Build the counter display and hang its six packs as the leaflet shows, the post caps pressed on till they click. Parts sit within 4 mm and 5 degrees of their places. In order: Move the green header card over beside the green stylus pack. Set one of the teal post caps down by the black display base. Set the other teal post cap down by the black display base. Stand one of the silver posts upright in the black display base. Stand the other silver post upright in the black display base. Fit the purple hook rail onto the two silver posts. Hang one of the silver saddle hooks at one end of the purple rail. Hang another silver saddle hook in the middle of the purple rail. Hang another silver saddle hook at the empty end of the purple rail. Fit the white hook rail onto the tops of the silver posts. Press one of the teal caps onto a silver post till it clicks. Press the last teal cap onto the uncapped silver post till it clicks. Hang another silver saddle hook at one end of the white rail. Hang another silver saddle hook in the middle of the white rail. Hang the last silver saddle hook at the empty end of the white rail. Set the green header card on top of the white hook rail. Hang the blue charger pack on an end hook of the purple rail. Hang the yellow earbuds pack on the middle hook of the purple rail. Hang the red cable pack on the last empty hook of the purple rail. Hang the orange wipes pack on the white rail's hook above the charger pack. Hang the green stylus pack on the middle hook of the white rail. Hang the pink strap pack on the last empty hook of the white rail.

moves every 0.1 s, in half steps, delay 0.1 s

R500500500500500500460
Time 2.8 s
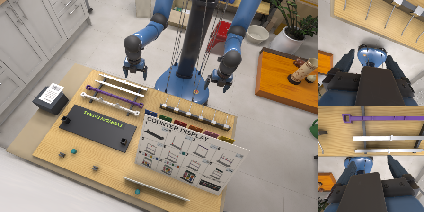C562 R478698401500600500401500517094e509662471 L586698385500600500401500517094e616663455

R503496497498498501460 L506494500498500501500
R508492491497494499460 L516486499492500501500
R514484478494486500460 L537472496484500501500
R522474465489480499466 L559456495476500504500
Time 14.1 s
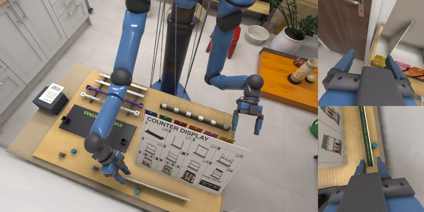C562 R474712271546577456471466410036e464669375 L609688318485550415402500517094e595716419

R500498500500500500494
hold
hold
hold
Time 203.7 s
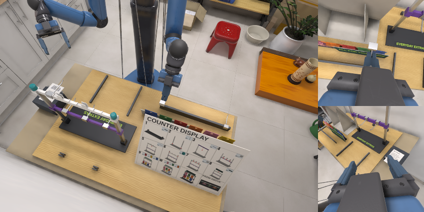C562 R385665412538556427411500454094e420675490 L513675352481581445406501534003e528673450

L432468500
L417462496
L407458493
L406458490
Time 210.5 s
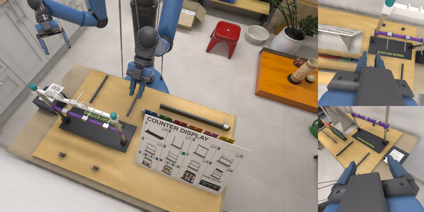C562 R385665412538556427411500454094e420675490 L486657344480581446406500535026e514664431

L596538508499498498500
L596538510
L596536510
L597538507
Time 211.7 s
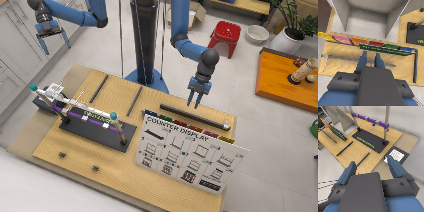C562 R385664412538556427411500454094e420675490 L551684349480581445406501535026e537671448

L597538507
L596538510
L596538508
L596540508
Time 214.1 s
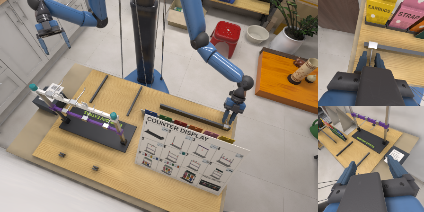C562 R385665412538556427411500454094e420675490 L603719344481581445406501534026e562661436

hold
hold
L501498502500500500474
hold
L500500500
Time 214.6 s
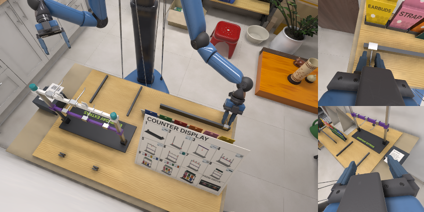C562 R385664412538556427411500454094e420675490 L603720343481581445406501534026e562660435

hold
hold
hold
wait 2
L500488500
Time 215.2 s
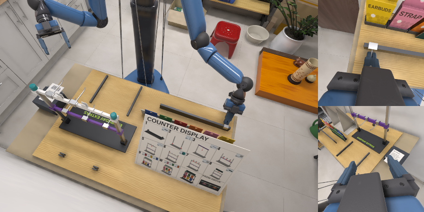C562 R385664412538556427411500454094e420675490 L603720343481581445406501534003e562660435

L500472500
L496460501
L490452501
L466450501
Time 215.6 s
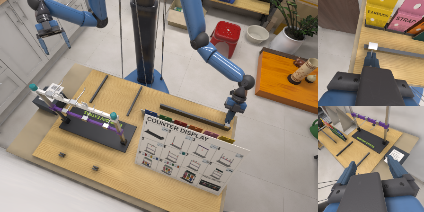C562 R385664412538556427411500454094e420675490 L603715343481581445406501534003e562661436

L443452500
L422454499
L410452501
L405452500501500502500
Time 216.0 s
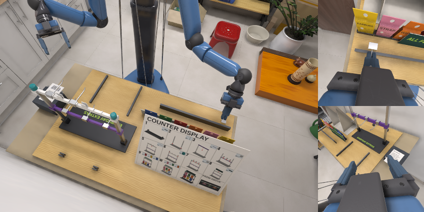C562 R385664412538556427411500454094e420675490 L592704344481581445406501534003e555665439

L405452500
L406452498
L406452498501502502500
L404454498
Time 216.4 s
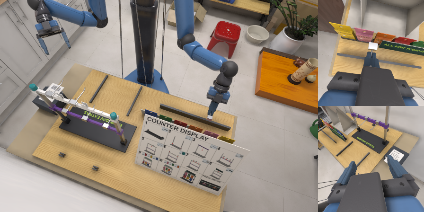C562 R385665412538556427411500454094e420675490 L571693344481581445406501533003e545669443

L406454496
L406454496
L408454495
L412456496
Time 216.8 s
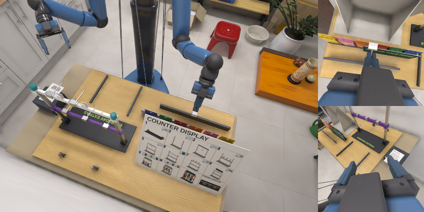C562 R385665412538556427411500454094e420675490 L550683344480581445406500534003e539670444

L423460496500502500500
L440470497
L453478497
L448476496500500500500
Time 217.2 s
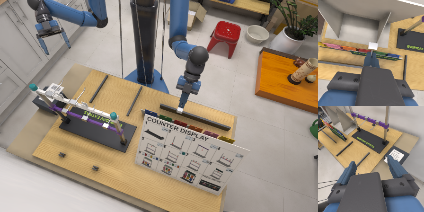C562 R385665412538556427411500454094e420675490 L533675343480582446406500534003e534670442

L433468495
L418460494
L410456490
L405454488
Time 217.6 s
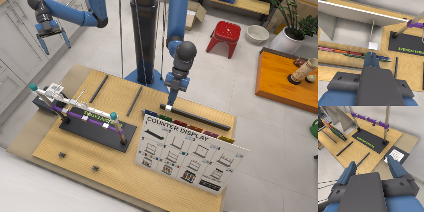C562 R385664412538556427411500454094e420675490 L518668342481582445406501534003e529668438

L406454483
L407456481
L406456479
L406456477
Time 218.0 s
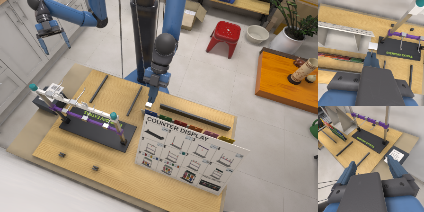C562 R385665412538556427411500454094e420675490 L497658339481582446406501534003e520664429

L407456474
L408456472
L410458471
L410458471
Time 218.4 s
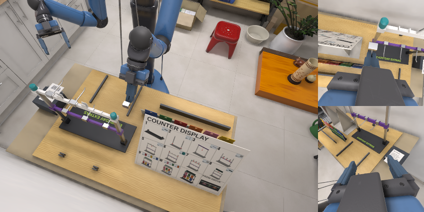C562 R385665412538556427411500454094e420675490 L476648334481582446406501534003e509655420

L415460472
L428472476501500502500
L448490484
L472508491
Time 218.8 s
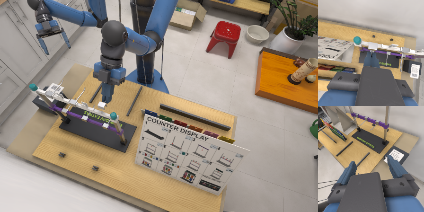C562 R385665412538556427411500454094e420675490 L458641328481582446406500534003e497645413

L491518497
L500514500
hold
hold
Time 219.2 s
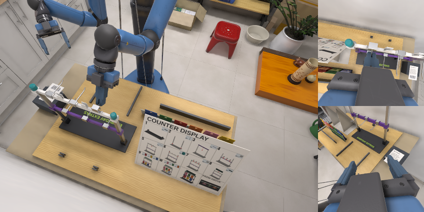C562 R385665412538556427411500454094e420675490 L454643327480582446406500534003e496645413

hold
hold
hold
hold
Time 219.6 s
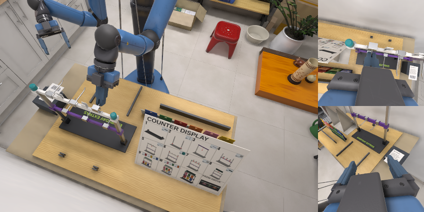C562 R385665412538556427411500454094e420675490 L454643327480582446406500534003e496645413

L500502500
L500506500502502499500
L500508500
L502508499
L503510501
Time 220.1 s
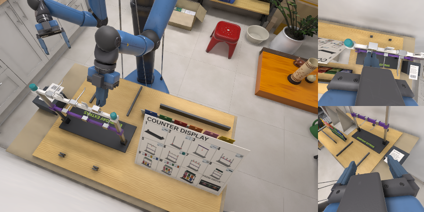C562 R385665412538556427411500454094e420675490 L454644327480582447406500535003e496645413

L501510502
L500510500
L500510500
L500510500
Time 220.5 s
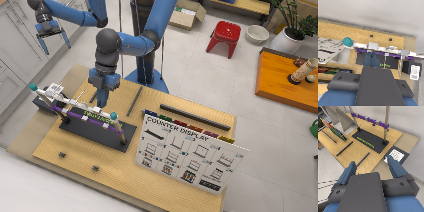C562 R385664412538556427411500454094e420675490 L454647327480582447406500535003e497646414

L500510500
L501510502
L501508502
L500504500
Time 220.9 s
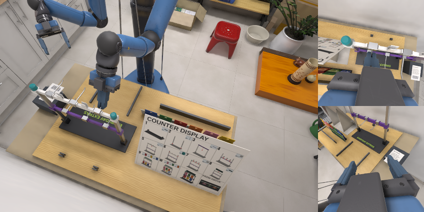C562 R385665412538556427411500454094e420675490 L454649327480582447406500535003e497647415

L500504500
hold
hold
hold
hold
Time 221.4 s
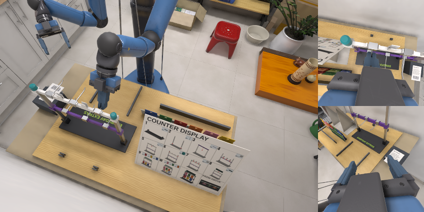C562 R385665412538556427411500454094e420675490 L454650327480582447406500535003e497647415

hold
hold
L500502500500500500517
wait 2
L500500500502500499500
L500500500
hold
R505500496500500500460 L501494504
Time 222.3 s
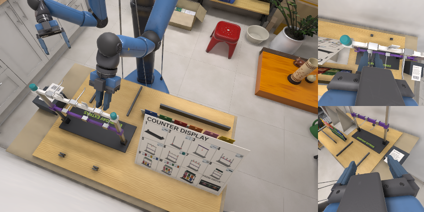C562 R385665412538556427411500454094e420675490 L454650327480582447406500535020e497647415

R518504490499498498460 L504482511
R535510480501492497460 L506470519
R559516468501488497460 L511458528
R575520460501486496460 L522462533496504501500
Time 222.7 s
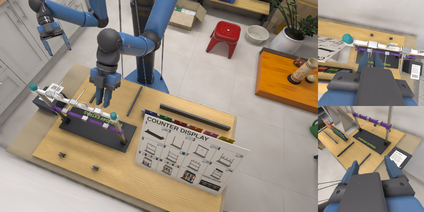C562 R389666409541556428413501452071e421675490 L455647329480582447406500535020e497647415

R585524457503484495473 L535476535495510504500
R592524452503482495500 L552496535494516508500
R593526452503482495500 L565514537491524511500
R593526452501482496500 L575528540489530512500
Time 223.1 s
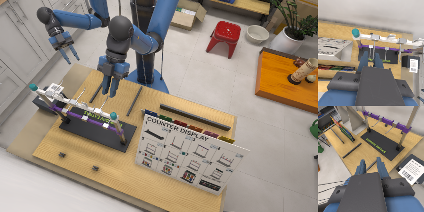C562 R407671399551555434419505441029e423675492 L462641336473580446409498542020e502652418

R592526452501482496500 L575532542489530512500
R590524453502482493500 L565528537491526510500
R587524452502482493500 L548524530494522506500
R587526452501482496500 L537520523496518506500
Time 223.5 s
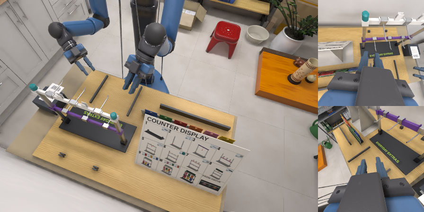C562 R427677388562554443428509431030e422675489 L478647345455572447420495560020e518663429

R588526449501482496500 L537520521497516503500
R589524451502482493500 L547524526495520504500
R590524453502482493500 L563532536492526507500
R590524453501482496500 L574536545489530510540
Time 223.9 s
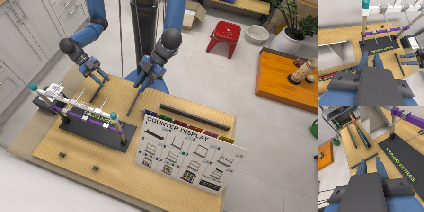C562 R446683376571552453439512422030e420674479 L487652350445569452430495572020e525668436

R590524453501482496500 L577536548489532510540
R590524453503484495500 L575534547488530508540
R589524451503484495500 L569532542489528506540
R586524450501482496500 L554526535491522505540
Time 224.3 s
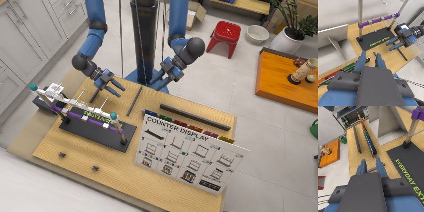C562 R466689366579550464451516414030e422672466 L504660360430560461449497586038e534672447

R586524450501482496500 L535516522495514504540
R576528457503484495500 L519510513496508501527
R561534469501488496500
R539534483499494498500
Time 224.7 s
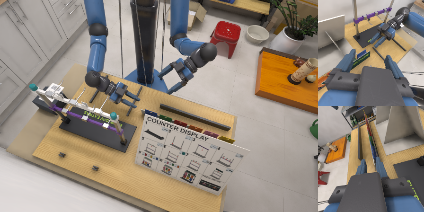C562 R485695355585547476463519409030e427665449 L513664365424556467460501592094e536672451

R518530496500498500500
R505522503
hold
hold
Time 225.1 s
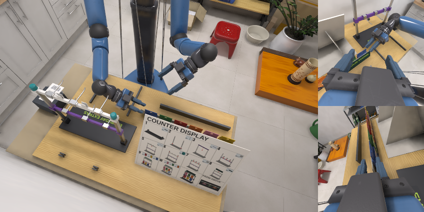C562 R490701353586546478466519408030e430662444 L513664366424556467460501592094e536672451

hold
hold
hold
hold
R501510502
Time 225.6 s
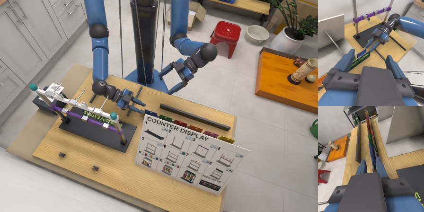C562 R490702353586546478466519408030e430662444 L513665366424556467460501592094e536672451

R501520504
R502530506
R502536506
R503534508
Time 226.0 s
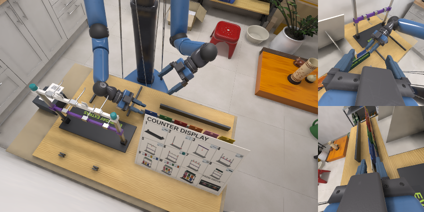C562 R491706354586546478466519408030e430661444 L513664366424556467460501592094e536672451

R502524506
R499514504
hold
hold
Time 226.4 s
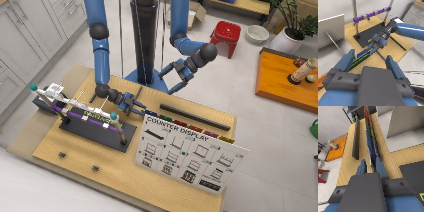C562 R491711355586546478466519408030e430661444 L513664366424556467460501592094e536672451

R500500500502498499494
hold
R500498500500500500500
hold
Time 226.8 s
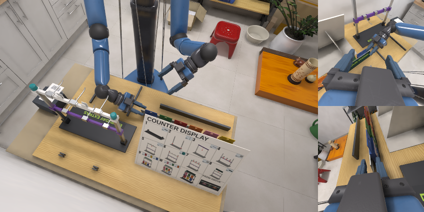C562 R491711355586546479467520408030e430661443 L513664366424556467460501592094e536672451

R500500500500500500494
hold
R500498500500500500494
hold
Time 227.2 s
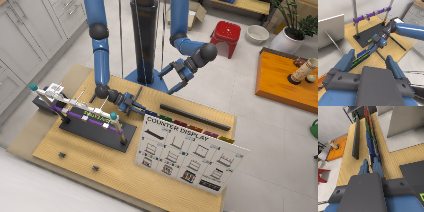C562 R491711355586546479467520408018e430661443 L513664366424556467460501592094e536672451

R501500502500500500497
hold
R500500500500500500497
hold
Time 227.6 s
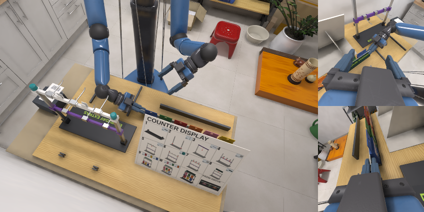C562 R491711355586546479467520408007e430661443 L513664366424556467460501592094e536672451

hold
hold
R500486500500500500497
R502472499
R500460500
